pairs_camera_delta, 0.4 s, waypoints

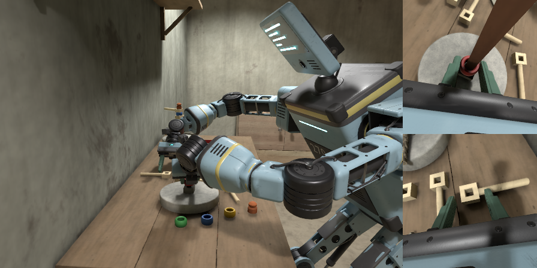R -135 144 1221, -11 79 -60, -99 -4 13, 52. L -39 149 983, -8 48 87, 99 -3 11, 34. Base. Camera 1225, 0 -97 -23

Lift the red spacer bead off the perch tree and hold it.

R: position x=+12 y=-37 z=-19 rotation rx=+0.0 ry=+0.0 rz=+0.1 grip=+1 | L: position x=+0 y=-82 z=-19 rotation rx=+0.0 ry=+0.0 rz=+0.1 grip=-8 | base forward=+0 left=+0 turn_left=+0.0
